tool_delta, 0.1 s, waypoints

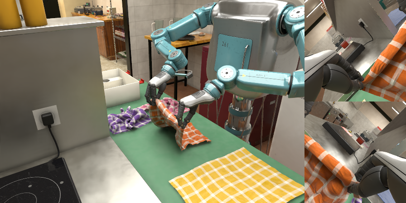R -9 438 891, -24 95 -20, -73 -31 -61, 0, tips 12 39 125, 20 47 124, 4 49 125. L 96 439 716, -29 95 -12, 88 31 35, 0, tips 15 -42 125, 23 -52 126, 4 -49 125. Base. Camera 601, -1 44 90, 100 3 0

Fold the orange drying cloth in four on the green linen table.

R498508515497501499501t505524491i500486494m501493496 L497491514499500500500t502479492i497514494m501504498 B500500500
